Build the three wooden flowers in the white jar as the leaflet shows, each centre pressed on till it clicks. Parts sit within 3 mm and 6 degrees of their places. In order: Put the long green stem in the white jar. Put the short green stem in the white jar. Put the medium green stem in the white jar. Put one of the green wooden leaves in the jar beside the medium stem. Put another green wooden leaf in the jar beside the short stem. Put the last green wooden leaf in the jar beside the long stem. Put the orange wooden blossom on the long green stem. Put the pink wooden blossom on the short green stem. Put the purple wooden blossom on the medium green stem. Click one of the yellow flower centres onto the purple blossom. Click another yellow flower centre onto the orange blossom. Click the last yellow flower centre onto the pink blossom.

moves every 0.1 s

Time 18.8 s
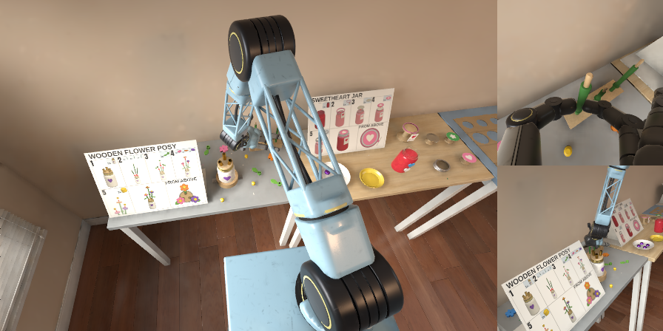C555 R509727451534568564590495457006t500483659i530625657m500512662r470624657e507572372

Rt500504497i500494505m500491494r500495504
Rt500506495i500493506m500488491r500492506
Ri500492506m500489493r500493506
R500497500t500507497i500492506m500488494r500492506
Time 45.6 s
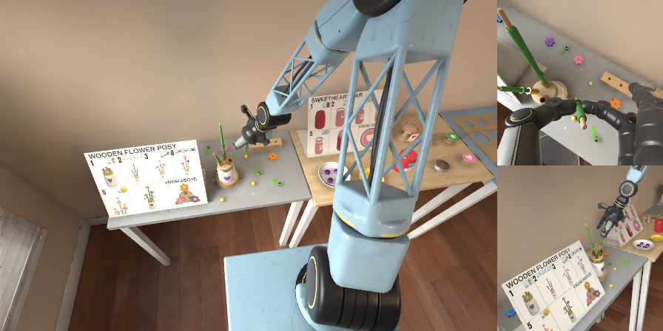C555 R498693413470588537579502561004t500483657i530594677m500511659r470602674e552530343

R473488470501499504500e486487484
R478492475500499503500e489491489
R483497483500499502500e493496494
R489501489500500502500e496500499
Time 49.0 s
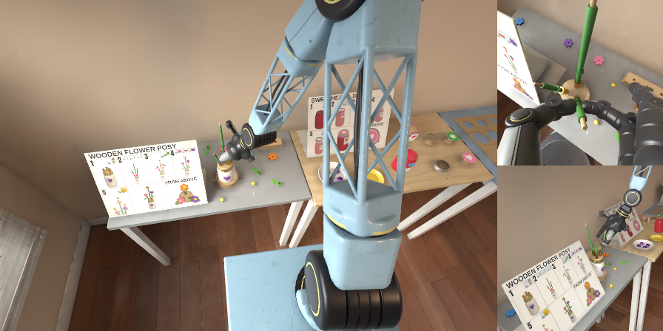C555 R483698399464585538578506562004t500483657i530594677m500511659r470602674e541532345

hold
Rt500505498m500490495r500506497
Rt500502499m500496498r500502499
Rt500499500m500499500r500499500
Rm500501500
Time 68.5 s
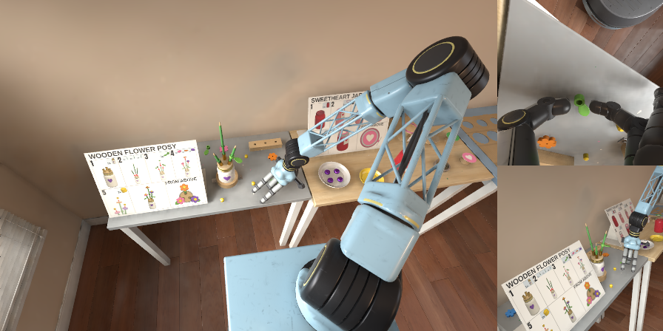C555 R535746394487598512419497441030t500472657i530624657m500525660r470624657e609584366

R501505500
R501505500
R500506500
R500506500
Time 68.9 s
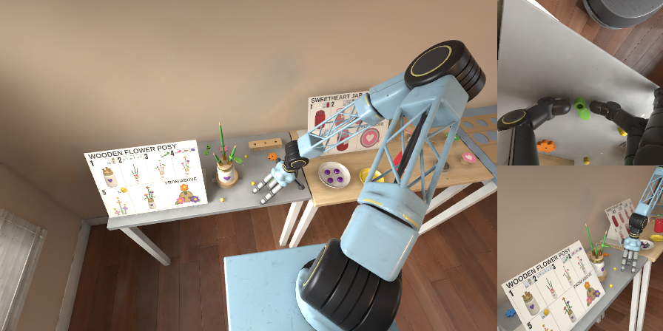C555 R536748394488598513419497441029t500473657i530624657m500525659r470624657e609586366

R500499500
Rt500499502m500500501
hold
R500500499
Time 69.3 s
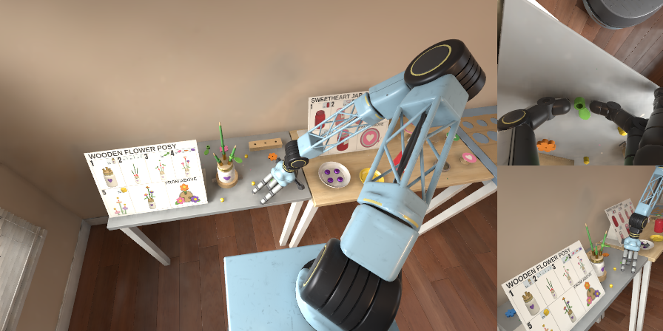C555 R536747394488598512419497441030t500472658i530624657m500526660r470624657e609585366

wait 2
Rt500503500m500497500
Rt500505500m500495500
hold
Rt500504500m500495500
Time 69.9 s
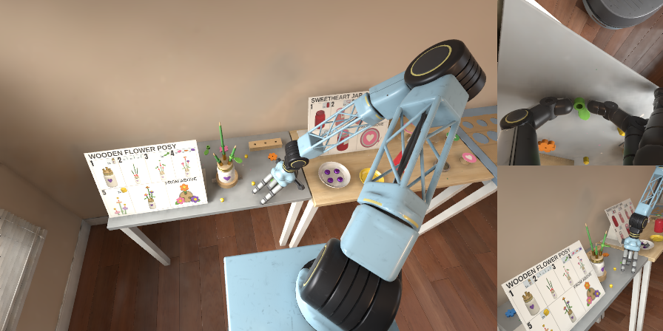C555 R536747394488598512419497441022t500476658i530624657m500521660r470624657e609585366

Rm500495500
Rt500503500m500495500
Rt500503500m500495500
Rt500504500m500495500
Rt500500499i500499501m500498499
Rt500501499i500495504m500496497r500497503
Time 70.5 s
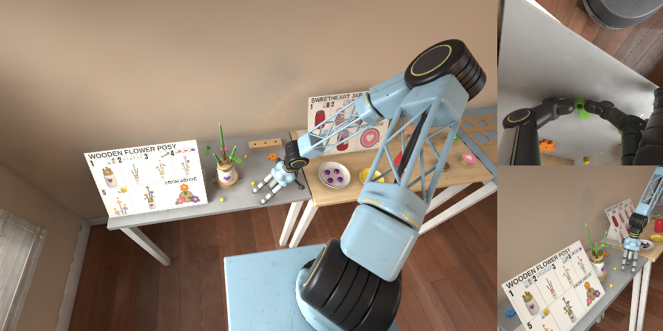C555 R536747394488598512419497441014t500479658i530624657m500516661r470624657e609585366

Rt500503497i500493506m500493495r500493506
Rt500503498i500492506r500493506
R500499500t500505498i500492506m500493497r500492506
R500496501i500492506r500492506
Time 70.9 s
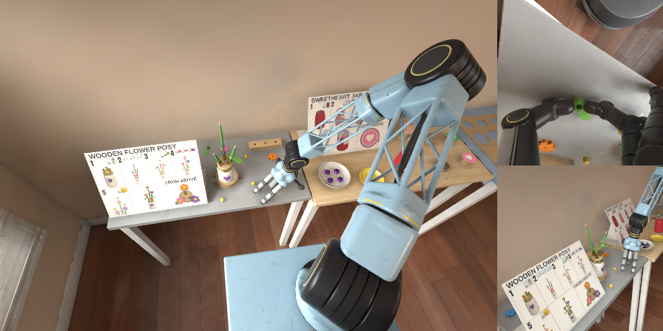C555 R536747394487598512419497441013t500479657i530619661m500515659r470618663e609585366

R498491500501499500500i500492506r500492506
R496486498501498499500i500492505r500492505
R491479495502495498500i500492505r500492505
R484472492503492498500i500492505r500494504
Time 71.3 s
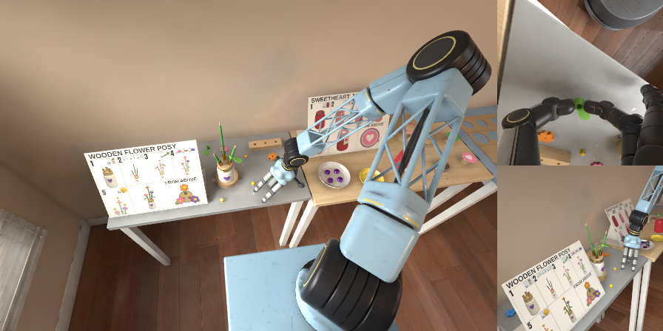C555 R534741393488598513421499438013t500479657i530609668m500515659r470607670e606579365

R478467488504489497500i500492505r500493504e482470494
R473464485504486495500i500492505r500495503e475468495
R468462483505485495500i500491504r500498501e468464494
R466462483505485494500i500493503r500498501e462462493
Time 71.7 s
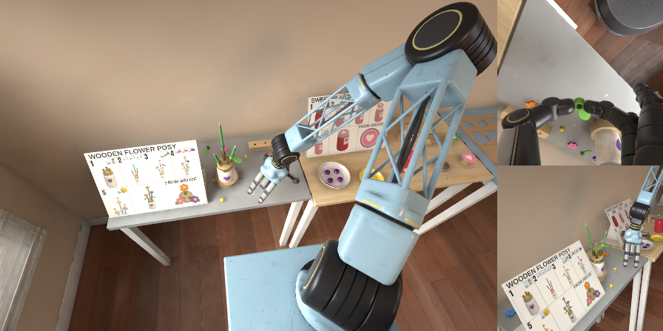C555 R522726386491598518435508424013t500479657i530599674m500515659r470601674e596565362

R465462482504484494500e459462491
R463462483504484494500
R461463484504484494500
R460463486503483493500
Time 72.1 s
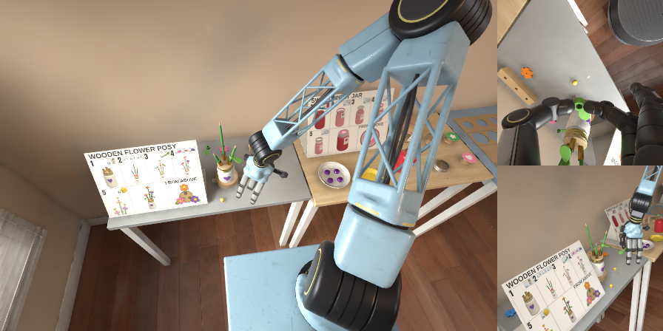C555 R507709379495597523457519412013t500479657i530595676m500515659r470600674e577548357

R459464490502483493500e460470482
R458465494501482493500e468477484
R458468501499481493500e480490494
R456471508497480493500e489502505
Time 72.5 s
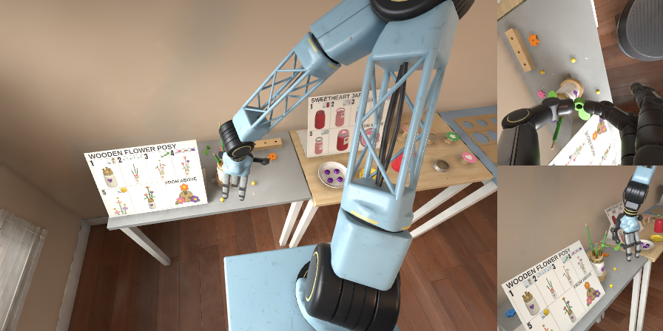C555 R491695376499597525481525405013t500479657i530595676m500515659r470600675e562538351

R458477516495480493500e492513515
R460483523493480493500e494522523
R464489527492481494500e495529528
R471495527492483496500e495531529
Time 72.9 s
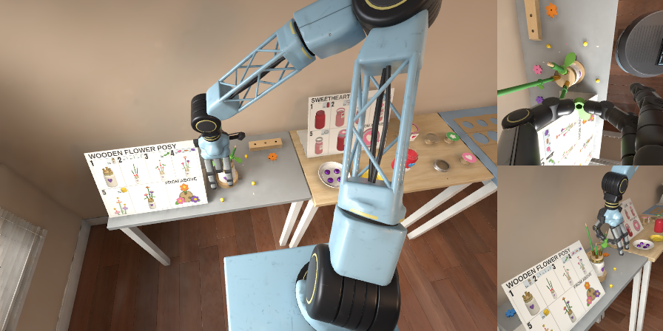C555 R471685385504599516517515403013t500479657i530595676m500515659r470600675e559546360

R480501522494487497500e496528524
R487505516496491498500e496522518
R493505510498494499500
R498504506
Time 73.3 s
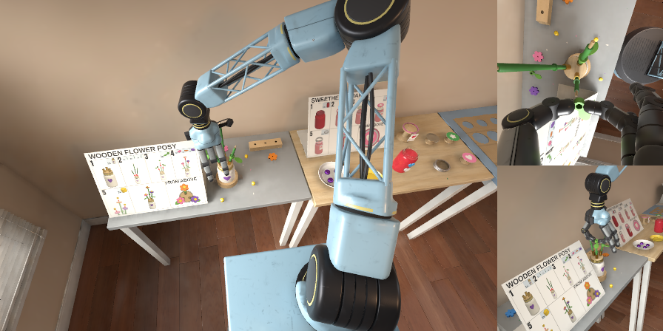C555 R465686392505599509533506406013t500479657i530595676m500515659r470600675e558556368

R501503502500500500500
R500501500
hold
hold
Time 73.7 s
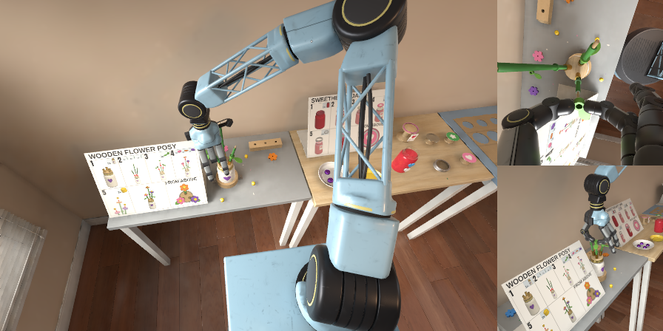C555 R465687392505600508533506406013t500479657i530595676m500515659r470600675e557557369

hold
R501500501
R501501501501500501500
R501503501502500501500
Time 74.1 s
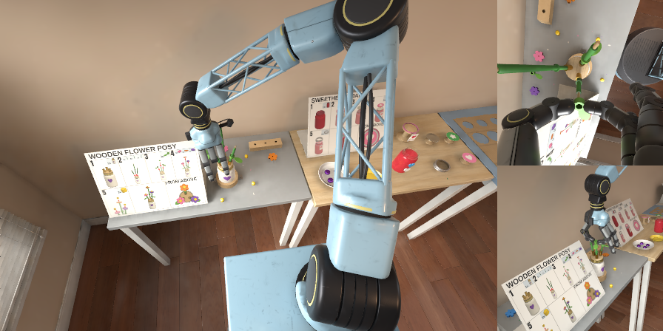C555 R465687393505599510533508406013t500479657i530595676m500515659r470600675e558556368

R502504501502500501500
R502506502
R503508502501500500500
R503509502
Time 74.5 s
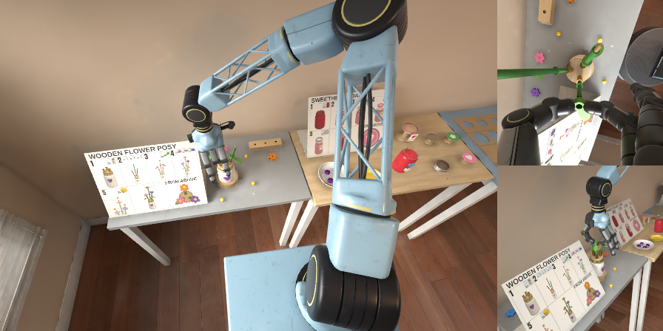C555 R466691393504599511533509406013t500479657i530595676m500515659r470600675e557557369

R502510502
R502512502
R503514503
R503514502
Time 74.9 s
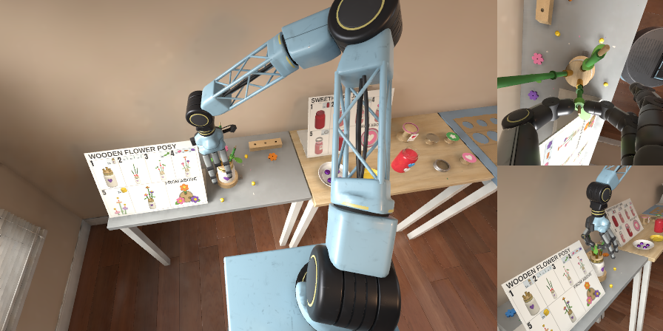C555 R467696395504599511533509406013t500479657i530595676m500515659r470600675e557559370

R503513502
R503512502e501508505
R503510501e501508505
R502509501
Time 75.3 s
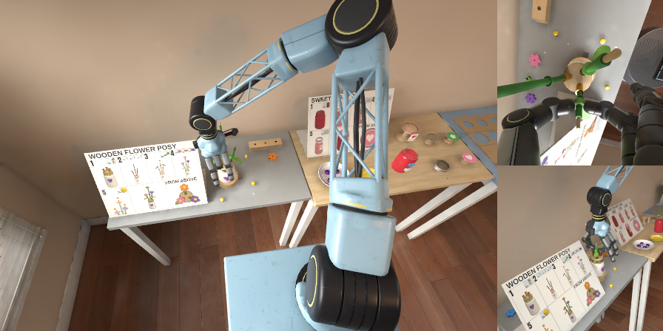C555 R468701395504599511533509406013t500479657i530595676m500515659r470600675e556563373

R500507501
R500505500
hold
R500501500
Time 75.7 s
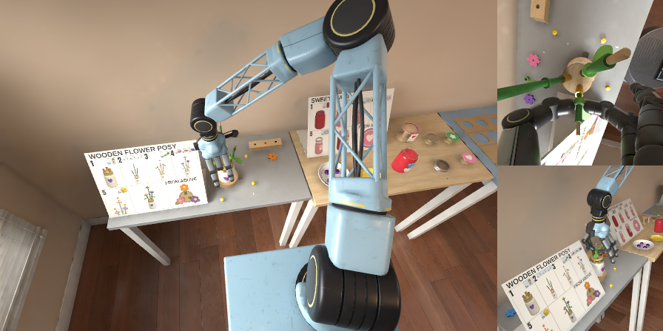C555 R468703396504599512533510406013t500479657i530595676m500515659r470600675e556564374

R500501500
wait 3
Rt500503499m500496499r500499500
Rt500501500m500499500r500499500
Rt500499500m500501500r500501500
Rr500501500
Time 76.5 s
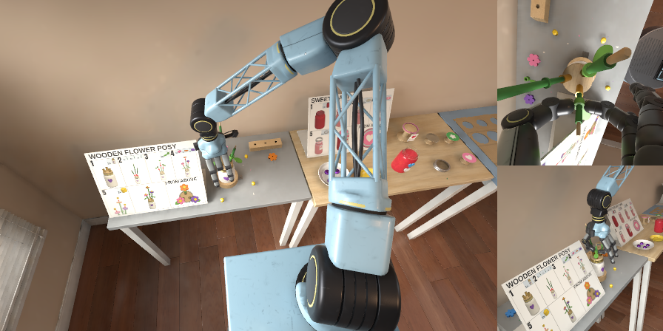C555 R468703396504599512533510406015t500478657i530595676m500517660r470600674e556564374

Rt500499500m500501500
Rt500499500
Rt500496500m500504500
Rt500492500i500512494m500509500r500510494
Ri500517491r500513491
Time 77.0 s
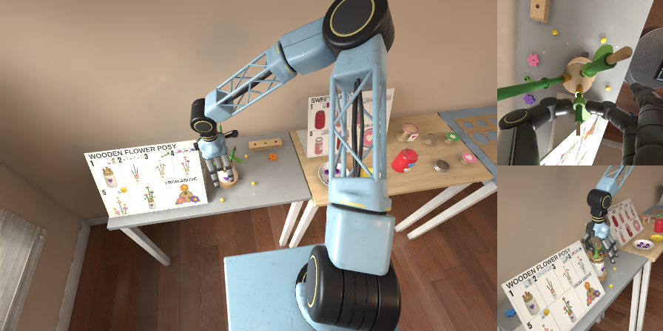C555 R468703396504599511533510406022t500475657i530597675m500520660r470602674e556564374

Rt500497500i500517490m500505500r500514491
Ri500516489r500513490
Rt500501501i500513490r500512490
R500499500i500510493r500509492
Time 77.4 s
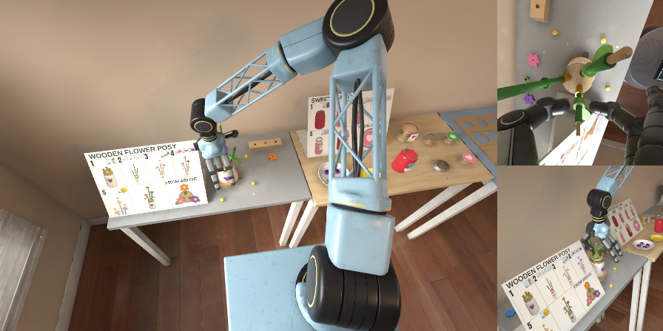C555 R468703396504599511533510406031t500472657i530618662m500525660r470618662e556564374

R499496500i500506495r500506495
R498492499
R497487498499501501500
R495480497498504503500
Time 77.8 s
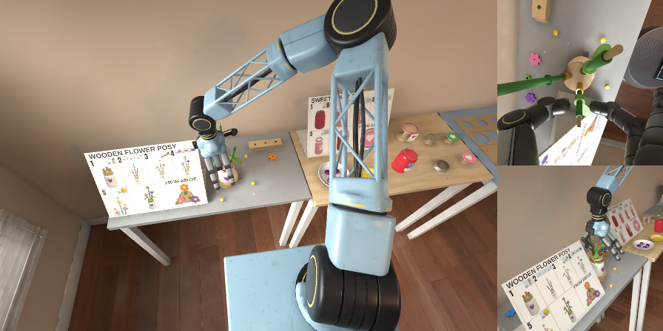C555 R467700395504599511532509406030t500472658i530624657m500525660r470624657e557562372

R493472498497508505500e514491492
R490467501495513507500e519493493
R488464506491518510500
R487463511489521511500
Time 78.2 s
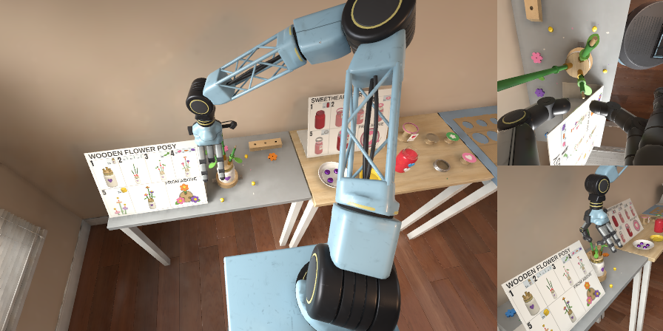C555 R463686395494600504513504401030t500472658i530624657m500525660r470624657e564558369

R488466518487522512500
R487470524486523512500
R488476530485523511500
R489483535485523511500e518530514
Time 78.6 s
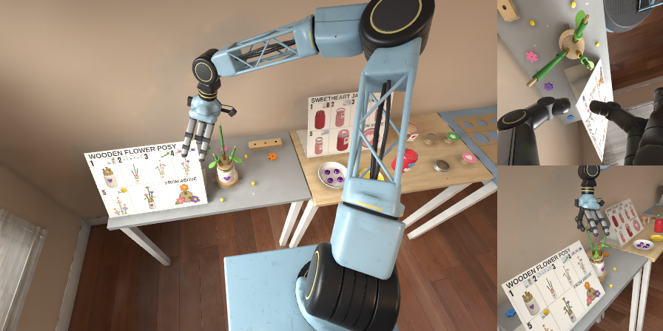C555 R457672405477597489479484403030t500472658i530624657m500525660r470624657e572563370

R490491540485523510500
R491500544485522510500
R490512546487520510500
R491524545490518509500
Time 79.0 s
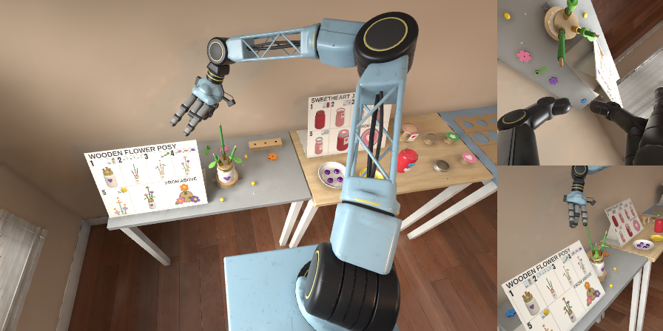C555 R452671423458588479454460421030t500472658i530624657m500525660r470624657e576579378

R493536540495514507500
R494546534501511506500
R496553526507507505500e503533510
R498557520511504503500e502528508
